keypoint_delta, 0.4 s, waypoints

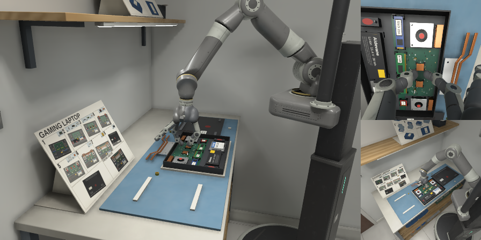R 33 512 1217, 1 100 0, -97 1 24, 13, tips 0 -19 176, 30 125 157, 0 17 178, -30 124 157. Base. Camera 593, 1 32 95, 100 -2 0

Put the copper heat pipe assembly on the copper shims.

R500497498504501503495500505t500497501i500498501m500503501r500498501 B500500500
